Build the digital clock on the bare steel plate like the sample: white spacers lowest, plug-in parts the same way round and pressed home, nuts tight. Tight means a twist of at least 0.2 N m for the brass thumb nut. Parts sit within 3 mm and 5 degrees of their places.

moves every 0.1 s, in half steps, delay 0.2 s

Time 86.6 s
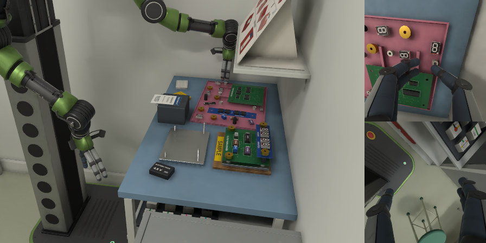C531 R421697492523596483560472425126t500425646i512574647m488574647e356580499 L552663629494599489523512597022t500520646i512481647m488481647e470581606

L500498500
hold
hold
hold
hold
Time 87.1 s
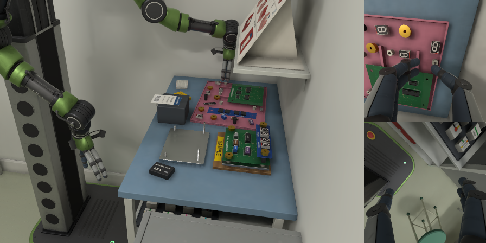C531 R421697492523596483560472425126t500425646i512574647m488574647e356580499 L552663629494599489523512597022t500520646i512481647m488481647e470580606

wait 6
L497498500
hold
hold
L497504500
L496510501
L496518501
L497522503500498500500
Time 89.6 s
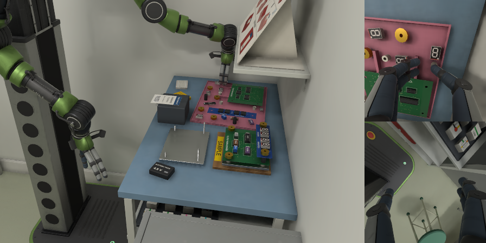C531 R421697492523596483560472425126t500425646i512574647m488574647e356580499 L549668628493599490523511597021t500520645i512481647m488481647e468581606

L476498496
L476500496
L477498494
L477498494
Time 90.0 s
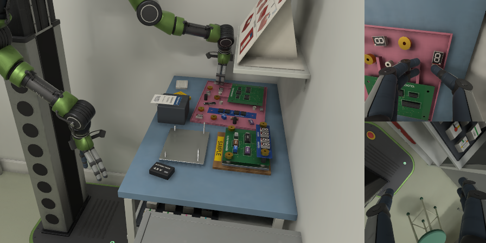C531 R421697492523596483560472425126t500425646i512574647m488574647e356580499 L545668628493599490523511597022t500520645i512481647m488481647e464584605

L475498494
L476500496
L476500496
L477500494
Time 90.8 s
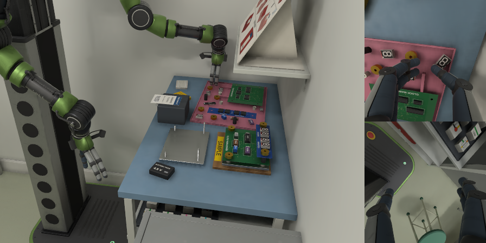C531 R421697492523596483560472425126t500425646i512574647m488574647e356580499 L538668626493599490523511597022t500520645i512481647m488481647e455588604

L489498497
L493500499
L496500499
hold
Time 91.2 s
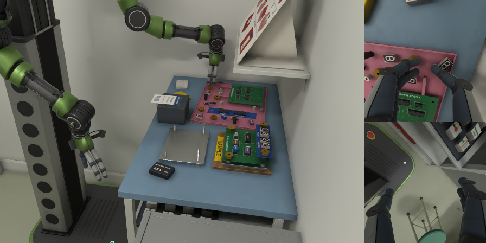C531 R421697492523596483560472425126t500425646i512574647m488574647e356580499 L536668626493599490523511597022t500520645i512481647m488481647e453589604

hold
hold
L500482503501494499500t500499501
L500468506506484497500
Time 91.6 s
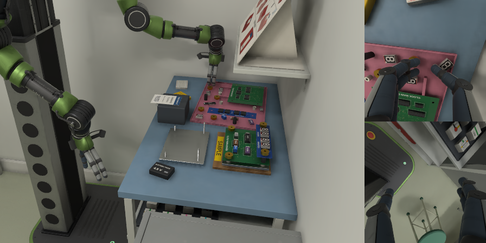C531 R421697492523596483560472425126t500425646i512574647m488574647e356580499 L536668626493599490523511597022t500520645i512481647m488481647e453589604

L503468517511458494500t500499500
L504484524518438493500
L506500525518436493500
L504506518514450494500
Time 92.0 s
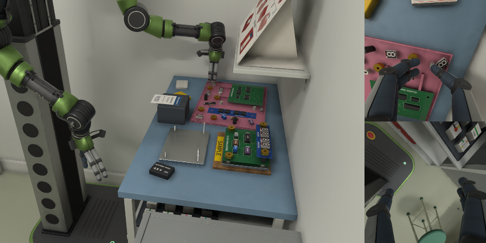C531 R421697492523596483560472425126t500425646i512574647m488574647e356580499 L537664629498600496498504600021t500519646i512481647m488481647e454588604

L503504511507472496500
hold
hold
hold
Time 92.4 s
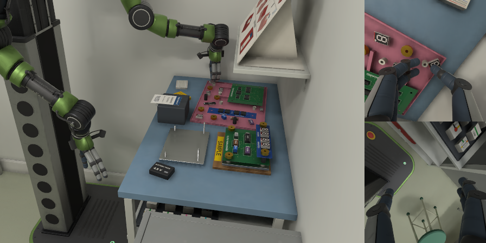C531 R422697492523596483560472425126t500425646i512574647m488574647e356580499 L537665631500600500482500598021t500519646i512481647m488481647e457587604

hold
hold
hold
hold
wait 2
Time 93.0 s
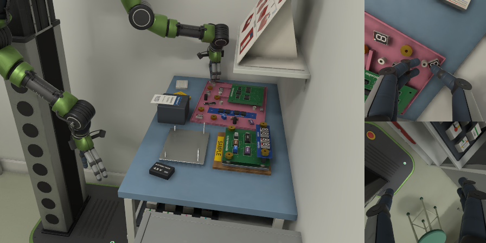C531 R421697492523596483560472425126t500425646i512574647m488574647e356580499 L537665631500600500482500598021t500519646i512481647m488481647e457587604

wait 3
L500506500500488500500
L500514500500476500500
L501522501500466500500
L501526501500466500500
L501526501500476500500
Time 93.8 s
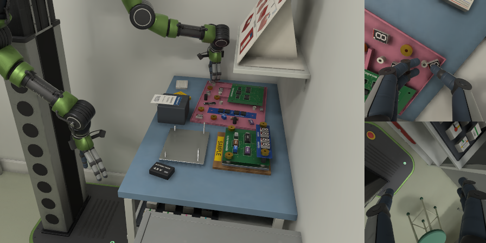C531 R421697492523596483560472425126t500425646i512574647m488574647e356580499 L538667631500600500471500596021t500519646i512481647m488481647e461585604

L500522500
L496520499499496501500t500502501
hold
Lt500504502
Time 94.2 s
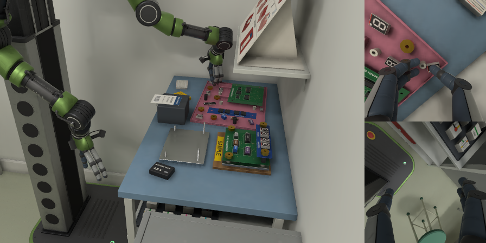C531 R421697492524596483560472425126t500425646i512574647m488574647e356580499 L538669631501600501461499592018t500517644i512481647m488481647e465583605

hold
Lt500505503
Lt500506503
hold
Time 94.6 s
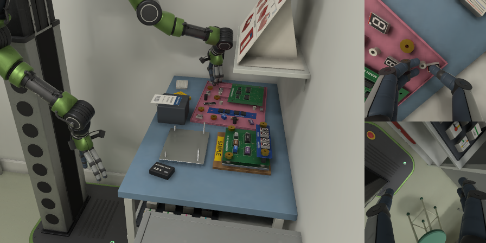C531 R421697492524596483560472425126t500425646i512574647m488574647e356580499 L538669631500600501461499592019t500517644i512481647m488481647e466583605

Lt500507503
hold
L494516500
L494512500t500507504
L494508500t500508504
L494502500
L494494500t500508503
L493486501
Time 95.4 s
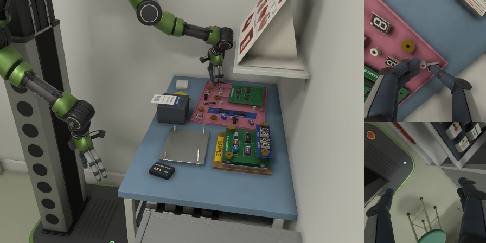C531 R421697492524596483560472425126t500425646i512574647m488574647e356580499 L539669631500600501461499592020t500519646i512481647m488481647e465583605

L496478501
L497476500t500500499
Lt500495498
Lt500495498
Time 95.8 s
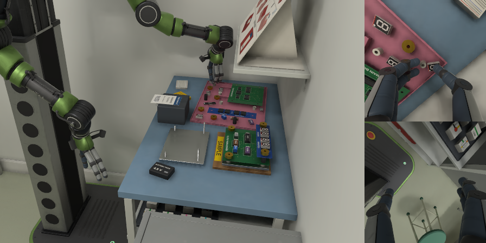C531 R422696492523596483560472425126t500425646i512574647m488574647e356580499 L538667631500600500461500592027t500525648i512481647m488481647e463584605

Lt500496498
hold
hold
hold
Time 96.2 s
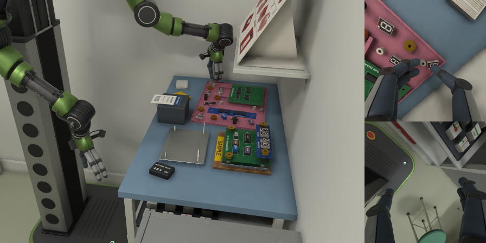C531 R421696492523596483560472425126t500425646i512574647m488574647e356580499 L538665631500600500461500592021t500520645i512481647m488481647e463584605

L497498500
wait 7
L499508499500492500500t500498499i500503499m500503499
L501516499500486500500t500490496i500508497m500508497
L503526497500482500500t500496499i500503499m500503499
L500530497500484500500t500490496i500508497m500508497
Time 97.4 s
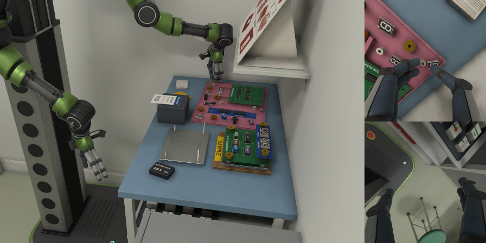C531 R421697492523596483560472425126t500425646i512574647m488574647e356580499 L538666631500600500458500591015t500517644i512484646m488484646e464584605

L500526497t500505502i500497501m500497501
L499518499t500505503i500496502m500496502
L496514499t500509504
Lt500510505i500498501m500498501
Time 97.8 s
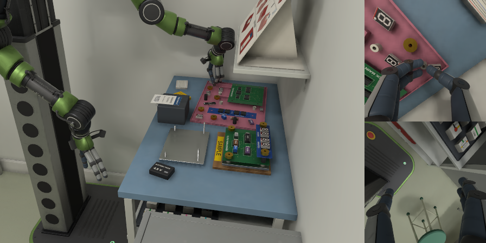C531 R421697492524596483560472425126t500425646i512574647m488574647e356580499 L539670631500600500452500587009t500511642i512485645m488485645e468581605

Lt500510505
Lt500511505
Lt500512505
Lt500513505
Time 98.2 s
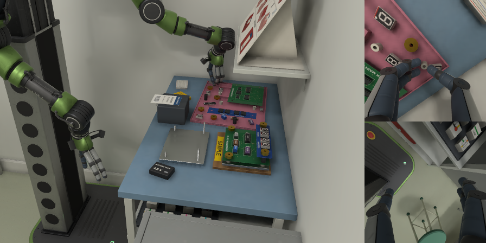C531 R421697492524596483560472425126t500425646i512574647m488574647e356580499 L539669630500600501452499587012t500513643i512483647m488483647e468581605

L501502501500500500500t500514506
Lt500515506
Lt500515505
hold
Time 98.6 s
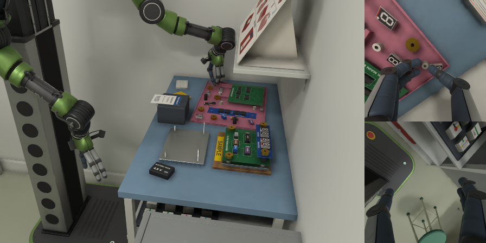C531 R421697492524596483560472425126t500425646i512574647m488574647e356580499 L539669630500600501451499587017t500518646i512483647m488483647e469581605

hold
Lt500507502
L499500501500500500500t500505501
Lt500504501
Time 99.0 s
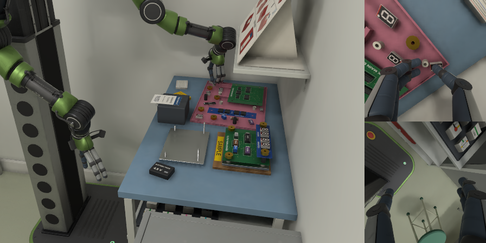C531 R421697492524596483560472425126t500425646i512574647m488574647e356580499 L540668630500600502451499587022t500523647i512483647m488483647e469581605

Lt500502500
Lt500499500
Lt500498499
Lt500497499
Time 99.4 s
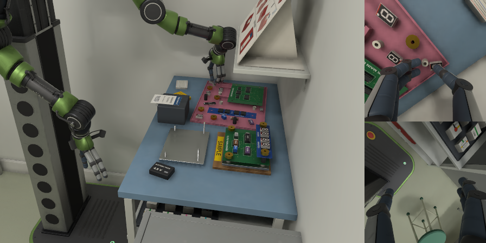C531 R422697492523596483560472425126t500425646i512574647m488574647e356580499 L540668631500600502451498587024t500525648i512483647m488483647e469581605

L497498500500500500500t500496499
Lt500496499
Lt500496499
hold
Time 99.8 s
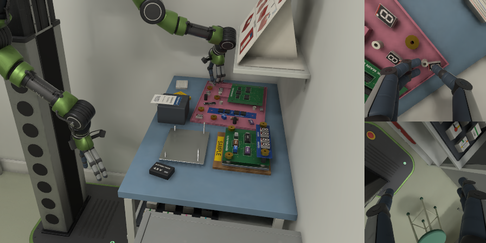C531 R421696492523596483560472425126t500425646i512574647m488574647e356580499 L540668631500600502451498587018t500519646i512483647m488483647e469581605

Lt500500499i500498500m500498500
L496508499499500499500
L490520499496502499500
L489522497
L490516499
L492512497
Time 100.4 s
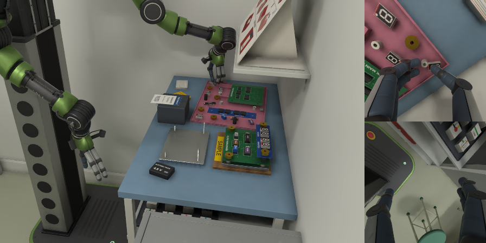C531 R421696492524596483560472425126t500425646i512574647m488574647e356580499 L539669631500600501452499587019t500518644i512482647m488482647e468581605

L492506497t500502502
L493498496
L494490497t500503503
L496482499t500503502
